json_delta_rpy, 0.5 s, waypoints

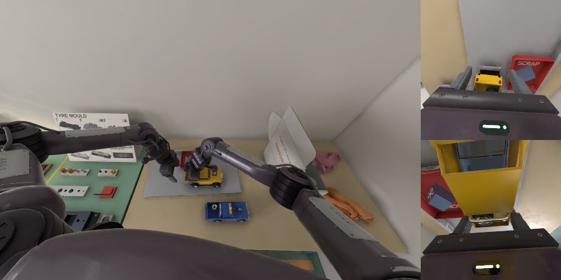R 427 201 78, -4 38 -93, -97 -23 -5, 71. L 416 261 113, 3 -17 -98, 98 22 0, 80. Base. Camera 132 20 762, 63 14 -77, 22 -98 0

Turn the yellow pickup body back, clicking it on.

{"right": {"position": {"x": 2.7, "y": 0.5, "z": -9.0}, "rotation": {"roll": -0.6, "pitch": 2.3, "yaw": -0.1}, "grip": 0.56}, "left": {"position": {"x": 0.0, "y": 0.1, "z": 0.0}}}
